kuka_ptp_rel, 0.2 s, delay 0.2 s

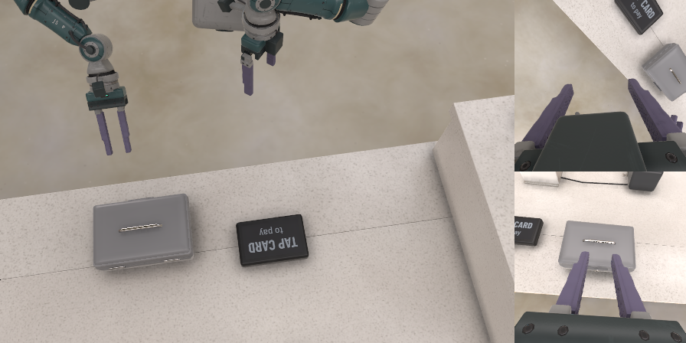R joints 61 89 -98 133 9 -45 -96, 353 -300 271, 73 0 -68, 0 -100 0, 32. L joints 88 18 -65 105 -88 111 -43, 302 42 418, 5 -4 -100, 77 -63 7, 80. Torso joints 829. Camera 908 -19 1302, -40 3 -92, 13 99 -3

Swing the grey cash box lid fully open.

R: PTP_REL {A1 0.82, A2 -0.05, A3 -1.05, A4 -0.04, A5 -0.32, A6 0.02, A7 0.27}
L: PTP_REL {A1 -0.13, A2 0.02, A3 0.03, A4 0.14, A5 -0.08, A6 0.01, A7 0.07}
SET_torso({t1 -18.0})
